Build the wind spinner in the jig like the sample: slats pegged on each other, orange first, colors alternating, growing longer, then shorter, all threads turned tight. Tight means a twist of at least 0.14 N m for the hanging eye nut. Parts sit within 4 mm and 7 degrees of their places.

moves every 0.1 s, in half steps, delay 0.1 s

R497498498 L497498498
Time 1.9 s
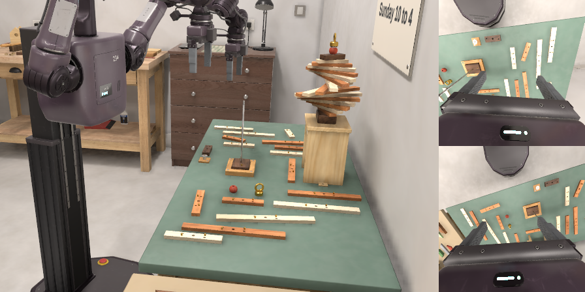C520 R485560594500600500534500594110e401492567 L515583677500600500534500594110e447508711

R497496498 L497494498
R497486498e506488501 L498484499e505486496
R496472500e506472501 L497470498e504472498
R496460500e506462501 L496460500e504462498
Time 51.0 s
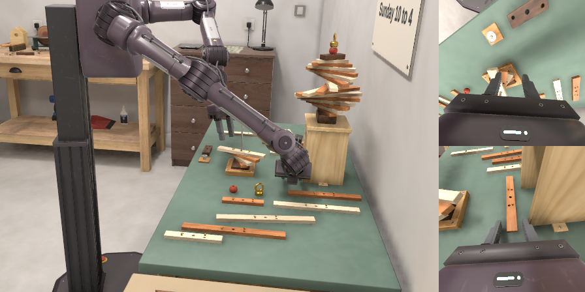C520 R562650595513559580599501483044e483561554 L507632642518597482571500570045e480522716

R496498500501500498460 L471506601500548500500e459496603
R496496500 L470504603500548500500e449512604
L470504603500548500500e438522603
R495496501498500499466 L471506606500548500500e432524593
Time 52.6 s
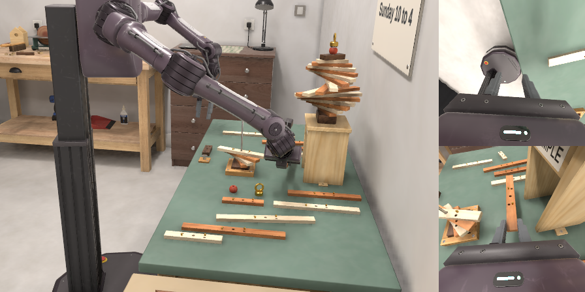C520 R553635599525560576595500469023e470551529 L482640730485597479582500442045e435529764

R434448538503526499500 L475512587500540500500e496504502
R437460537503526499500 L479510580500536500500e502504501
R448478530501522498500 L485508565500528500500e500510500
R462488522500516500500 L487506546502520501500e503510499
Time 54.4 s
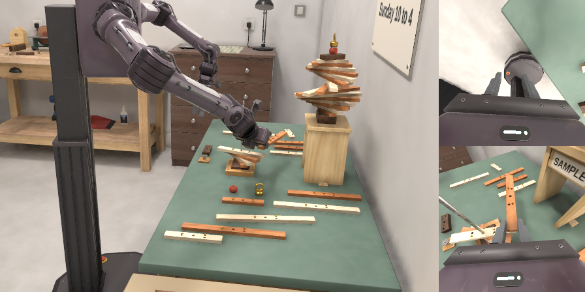C520 R538627608542559569585500448023e456548518 L477643750479597485559500420045e432531764

B499505488
B499511477
B498516465
B498521455
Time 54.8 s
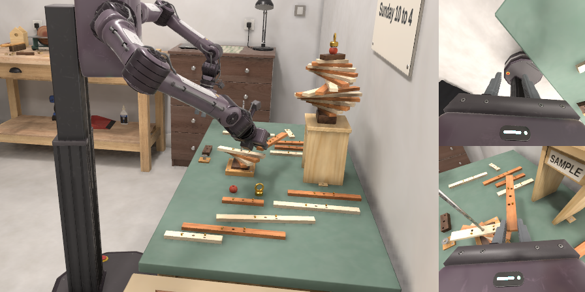C520 R535627604546559567583500444023e448548518 L482643748478597486555500417045e440531766

B498525446
B498528439
B498531432
B498533428
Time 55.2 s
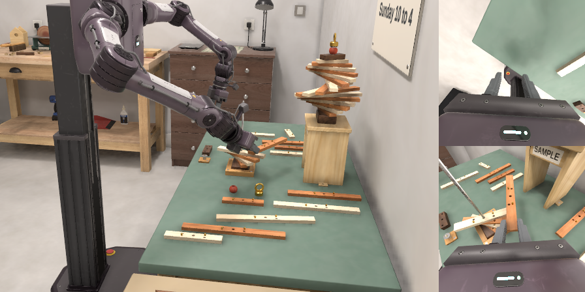C520 R526627592556559558572500430023e423548523 L499643744476597490540500408045e461531768

B498534425
B498534424
B498534424
B498533426
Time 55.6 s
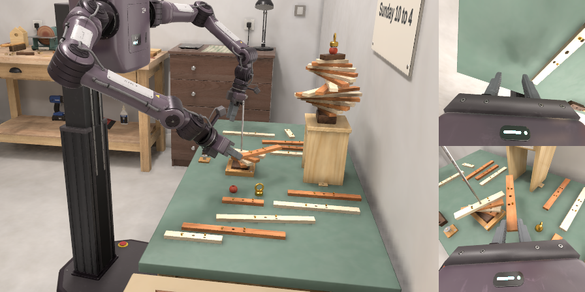C520 R511627579568559543553500415023e395548535 L519643733474597495518500402045e488531765

B498532431
B498529437
B498525444
B499521453
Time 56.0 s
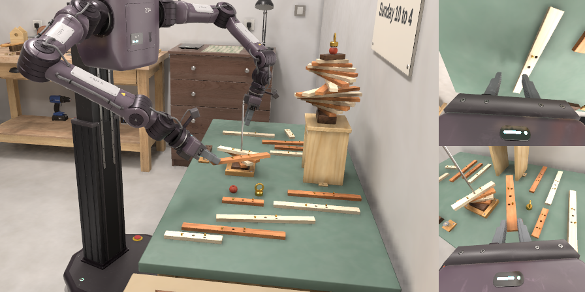C520 R495627570576559528535500406023e373548551 L535643719474597501497500400045e510531757

B499517463
B499512474
B499506485
hold
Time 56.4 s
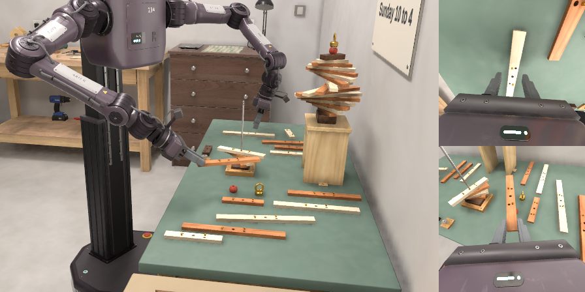C520 R487627567578559520525500403023e365548559 L542643711474597504487500401045e520531753

hold
hold
hold
hold
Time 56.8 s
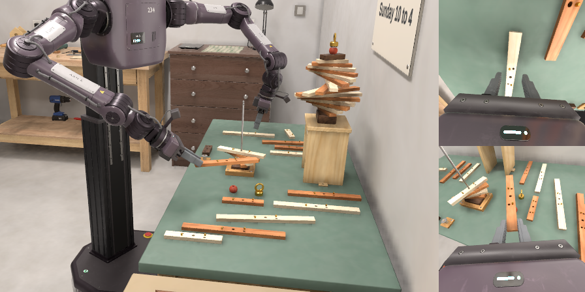C520 R486627567578559520525500403023e365548559 L541643710474597504487500401045e519531753

R501486514500502500500
R505470528500506500500
R510454543500510500500
R513444554501512498500
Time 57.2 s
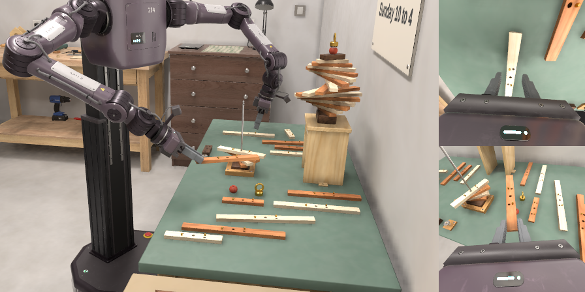C520 R487624570579559518523500403023e364547559 L541643711474597504487500401045e519531753

R516438565499514497500
R517434570499516497500
R518432573501518498500
R518434573501518498500
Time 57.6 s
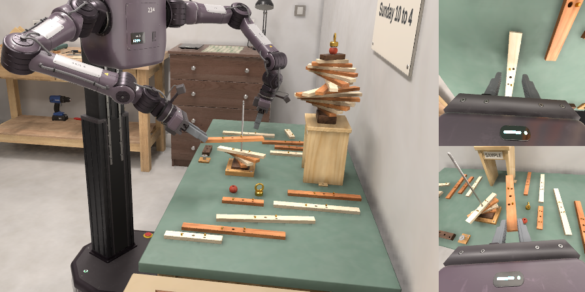C520 R491609585581558508510500400023e364546558 L541643711474597504487500401045e519531753

R520434574501518498500
R520436574501518498500
R519440576498518499500
R519444576500518500500e599524497
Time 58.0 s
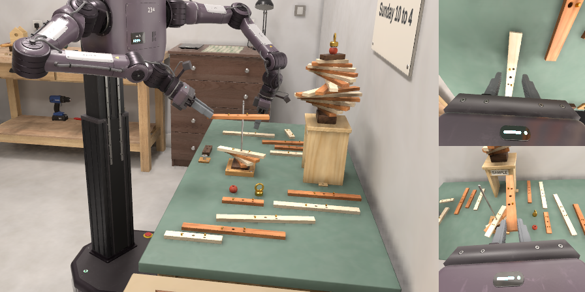C520 R495595602582557497496500400023e377551557 L541643711474597504487500401045e519531753

R516454572500514500500e613522508
R513464565499510502500e615530518
R509482552501506503500e592530525
R505502535
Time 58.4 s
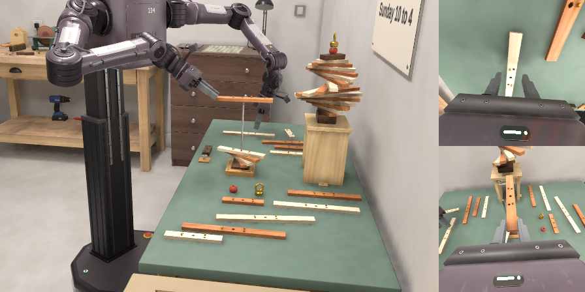C520 R499586616581557489487500401023e395555559 L542643711474597504487500401045e519531753

R499508518
R495502504
hold
hold
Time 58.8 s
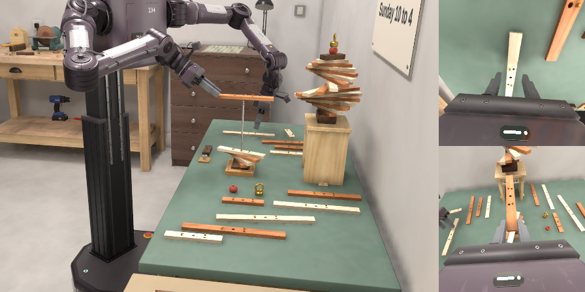C520 R500586620580558489486500401023e402558562 L541643711474597504487500401045e519531753

R498504499499500502500 L502514501
R497508498 L502528501500502500500
R497510498 L502534501
R497514498 L500532500500502500500
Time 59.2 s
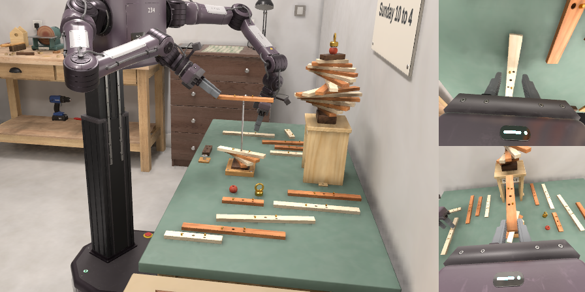C520 R500588620580559488486500401023e401558562 L542647711474597504486500401045e521533750

R497530501 L497524501
R497548501501500498500 L497514501500500500460
R496566500 L498504499499500497460
R496580500 L498500499499500497460
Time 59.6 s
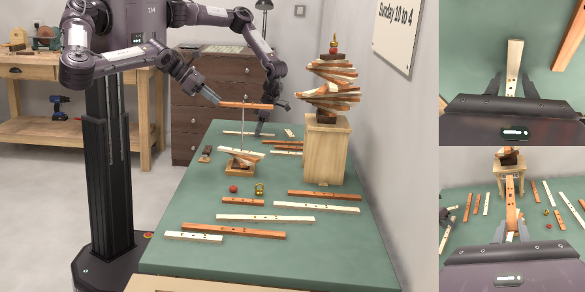C520 R500597620580559488486500401023e398554559 L542652711474596504485500401044e521535748

R496590500 L497498501500500500463
R497594498
R497588498
R497578498
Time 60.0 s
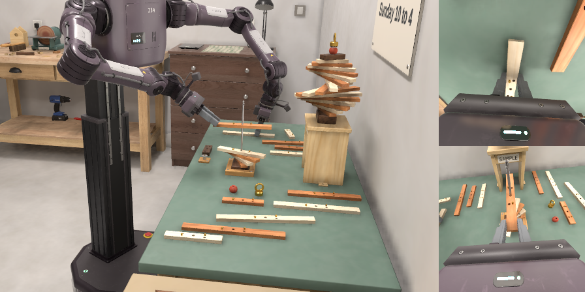C520 R500617620580559489486500401023e404553560 L542652711474597504485500401023e521535748

R497562501
R497546501
R496530500
R496518500
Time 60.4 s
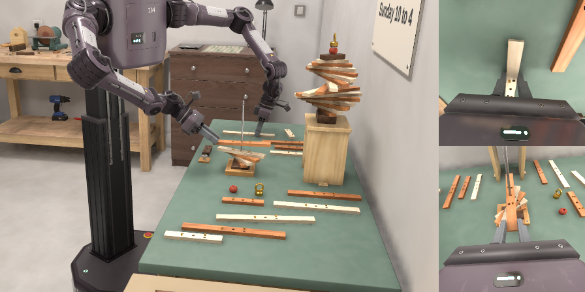C520 R500629620580559489486500401023e407556563 L543652711474597504485500401023e521535748

R497510501 L497488498
R497510501500500500521 L497478501
R496508500 L497466501
R496504500 L497460501
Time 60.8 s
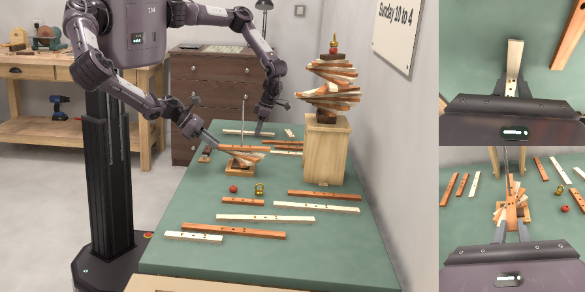C520 R500633620580559489486500401023e408558564 L543650711474597504485500401023e520533750

R497502501 L498470499
R497500501
hold
hold
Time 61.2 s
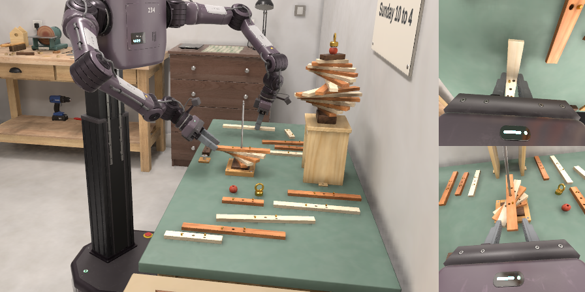C520 R499633620580559489486500401044e408558564 L543645711474597504485500401023e520532751

hold
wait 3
R496498500
hold
hold
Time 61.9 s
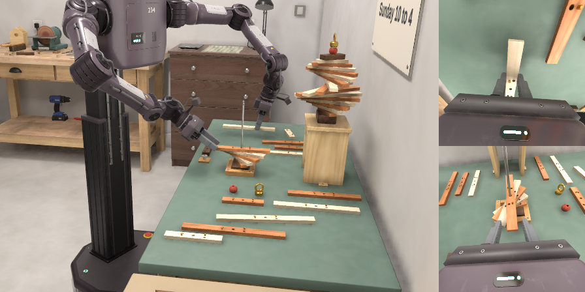C520 R499633620580559489486500401044e408558564 L543645711474597504485500401023e520532751

R493482492501506503500 L490486485500512500500
R489466482501514505500 L485474470500528500500
R479470456503534511500 L479464453500542500500
R469484434506552517500e478512501 L474456441500552500500e520480454
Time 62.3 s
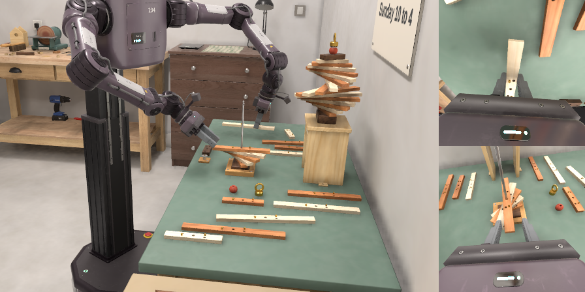C520 R498628615575563479473500404044e404558562 L540641705475597508467500406023e521531748

R466494427508556518500e439566522 L472452437500558500500e522476446
R469502426509556517500 L473454438500558500500
R460516426512556519500 L472454440502556501500
R464510431513556514500 L473452438500556500500
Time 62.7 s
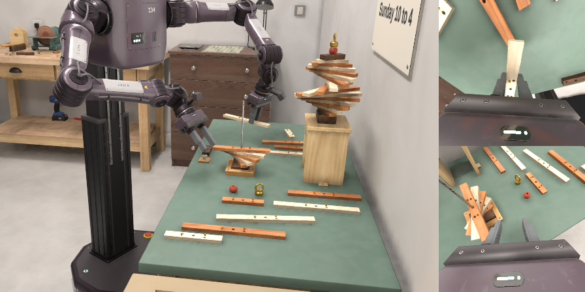C520 R491628599552574457436500423044e390576571 L535630691481597518430500429023e525526738

R462510430515560513500 L474452434500558500500e512464431
R462508425518564513500 L472448428500564500500e508450414
R460512421521566512500 L472444421500568500500e500438405
R460512421523568509500 L468444419502570501500e492442405
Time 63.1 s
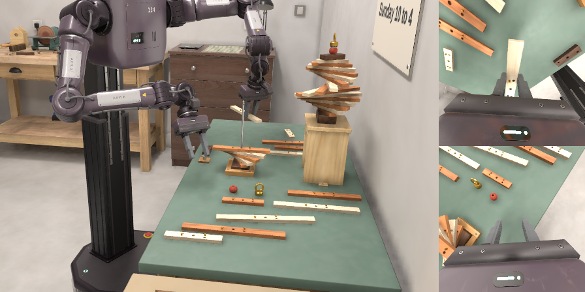C520 R483631583520585451408500461044e384592590 L530619675492597525404500471023e527515721

R459510423523570504500 L468444419502570501500e486448413
R463510428523568500500 L470444420500570500500e476444414
R467510430524568498500 L470444420500570500500e469442422
R468510431524568495500 L468444419500570500500
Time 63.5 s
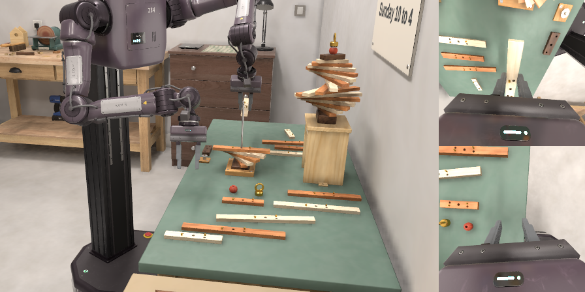C520 R474635566495593465401500513044e388597601 L524607657506596526403500525023e522502703

R468510431523568492500 L469444417500570500500e462456434
R470510432522568490500 L469446417499570502500e451444437
R473510431520568486500 L469448417499570502500e447446444
R474508429517568482500 L470448416498570499500
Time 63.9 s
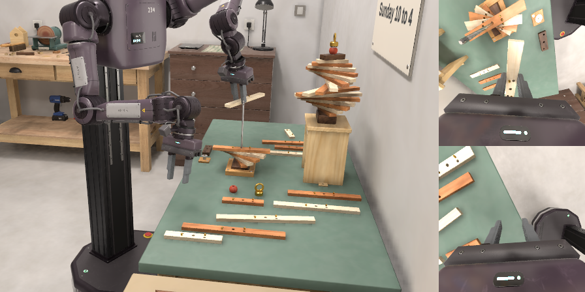C520 R468638551489599487421500561044e397597605 L517595638518596519430499571023e512491689

R474508429515568481500 L472452417498568499500
R477508429512566479500 L475460423500564500500
R479508428510566478500 L479472432499556502500e472494468
R479508425509568477500 L484490447499540502500e486506473
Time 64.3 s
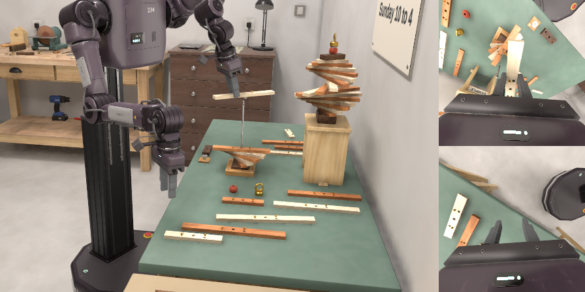C520 R463640534502600501462500592044e405595604 L512587620525597508471500596023e504486681

R479508425504568477500 L492504465500526500500e491512476
R479506428500564477500 L495506485498514499500
R481506433499558478500
R483502446496548484500 L500498504
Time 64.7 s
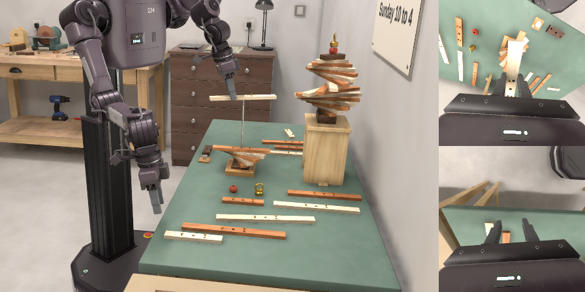C520 R459643517520598499510499600044e412592601 L511588615526597504484500599023e503487679

R485500461495534488500
R493500480497518494500
hold
hold
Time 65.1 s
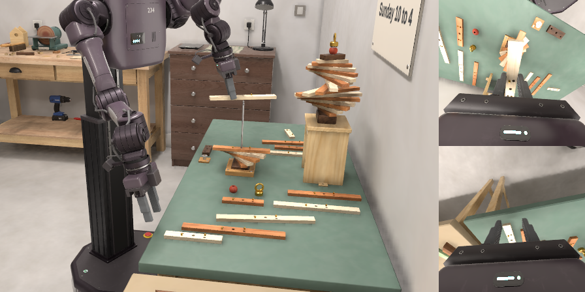C520 R457643512525597494526499596044e414591600 L511588615526597504484500599023e503487679

hold
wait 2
R500496504 L500498507
R501496505
hold
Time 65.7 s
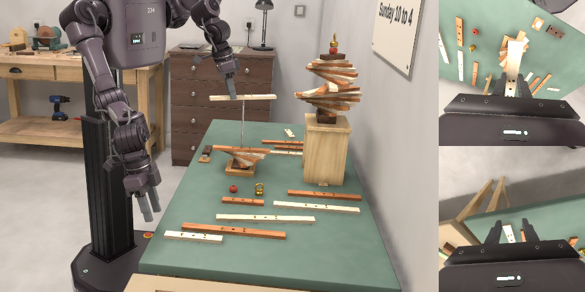C520 R457643512525597494526500597044e413591601 L511588615526597504484500599023e503487679

hold
hold
L501504503
L501508505
L501510505
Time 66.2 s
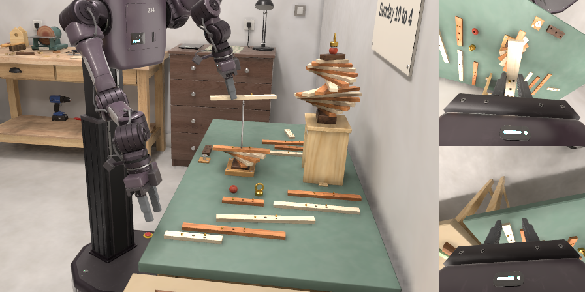C520 R457643512525597494526500597044e413591601 L511589616526597504484500599023e504487679

L501516505
L500530504
L499546502
L499566502
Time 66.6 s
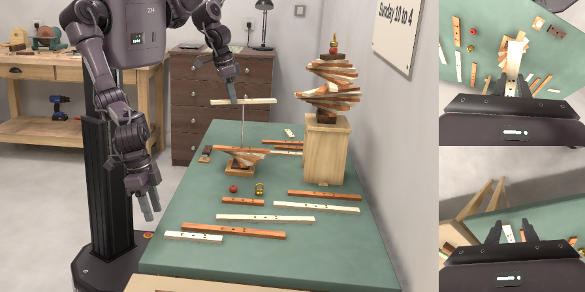C520 R457643512525597494526500597044e413591601 L512593616526597504483500599023e504489678

L498580503500500500500
L500586504
L501588503
L498580503
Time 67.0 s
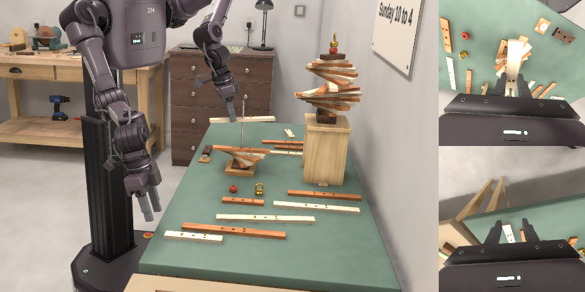C520 R457643512525597494526500597044e413591601 L512612616525597505483499599023e507502671

L498570503
L500554504
L498540503
L499526502e504534493
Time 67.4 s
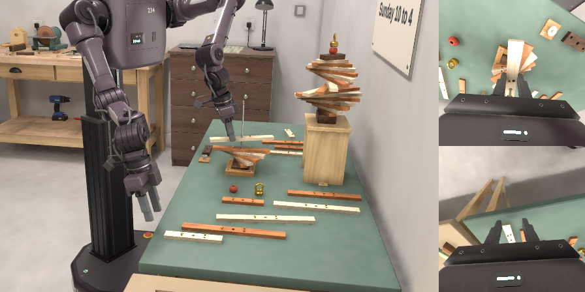C520 R457643512525597494526500597044e413591601 L512627616525597505484500599023e507511668

L501516503e509530501
L501510505e506520501
L500508504500500500521
L499506502
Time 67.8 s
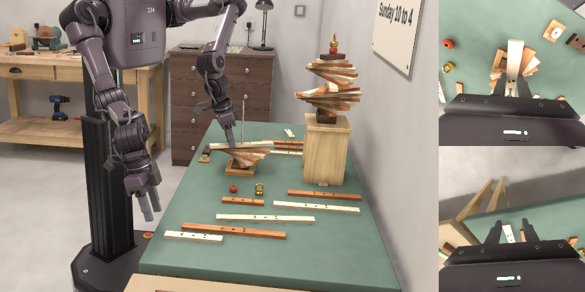C520 R457643512525597494526500597044e413591601 L512631616525597504483500599023e508515668

L499504502
L498502503
hold
hold
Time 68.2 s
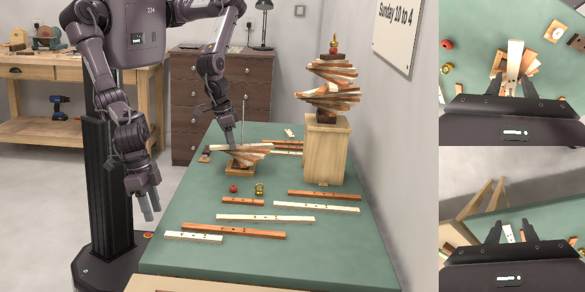C520 R457643512525597494526500597044e413591601 L512632616526597505484500599044e508516668

hold
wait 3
Re512490491
Re523482488
Re527480486
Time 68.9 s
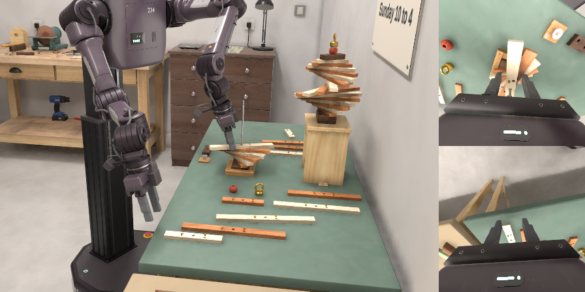C520 R457643512525597494526500597044e416589600 L511632616526597505483500599044e508516668

Re526478483
Re529476482
Re532470481
Re533468482
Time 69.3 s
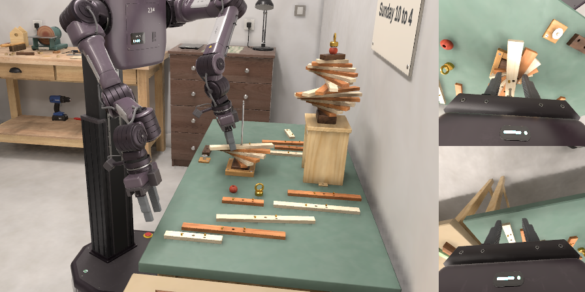C520 R457643512525597493526500597044e422585598 L512632616526597505483500599044e508516668

R499496502e536464482
Re537460480
Re538458483
Re537456484
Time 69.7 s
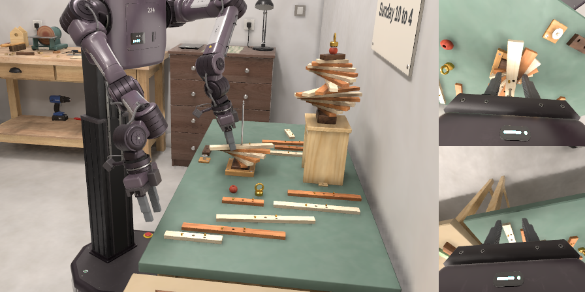C520 R458643512525597493526500597044e429577595 L512632616526597505483500599044e508516668

R498496503e535454483
Re532452484
Re528452484
Re524452482
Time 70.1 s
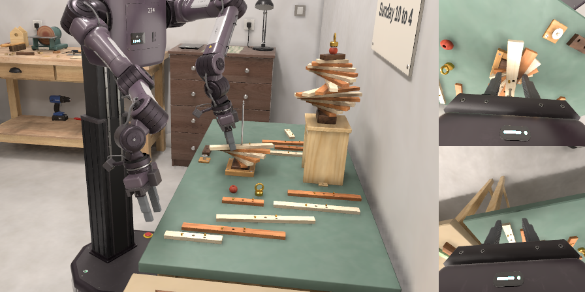C520 R457643512525597493526500597044e436568592 L512632616526597505483500599044e508516668

Re522450483
Re518450481
R498498503e515450479
Re510452478
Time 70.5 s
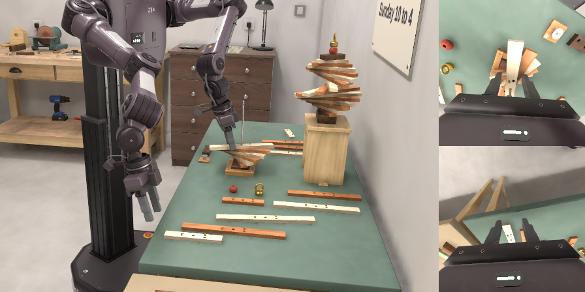C520 R458643512525597493526500597044e441557589 L512632616526597505484500599044e508516668

R498496503e506450478
Re502450476
Re498458476
R500498504
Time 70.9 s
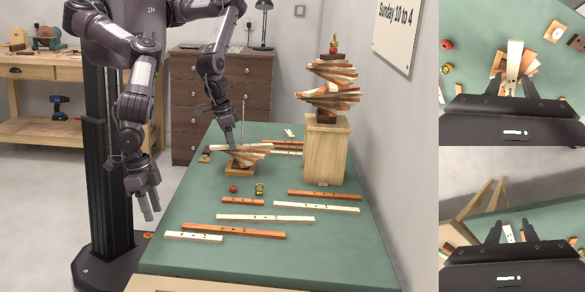C520 R458643512525597493526500597044e443547585 L512632616526597505483500599044e508516668

hold
hold
hold
Re496512500
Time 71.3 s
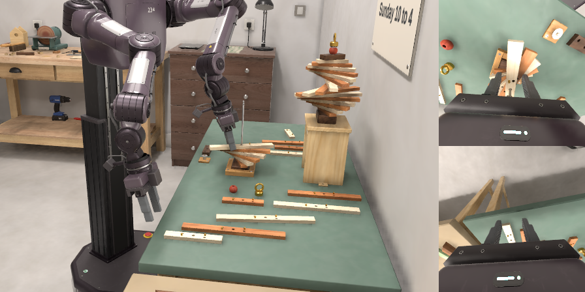C520 R458643512525597493526500597044e443546585 L512632616526597505483500599044e508516668

Re494530506
R498498503e491544511
Re489546512
Re487544511
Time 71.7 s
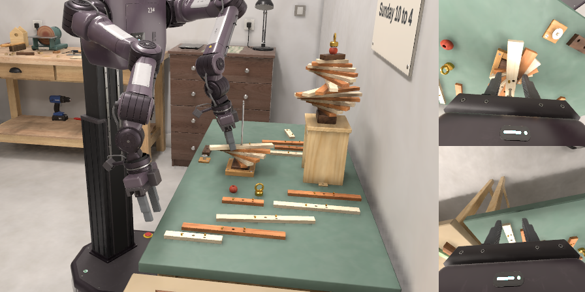C520 R457643512525597493526500597044e443551587 L512632616526597505483500599044e508516668

Re483544509
Re480544507
Re478542506
Re478540506
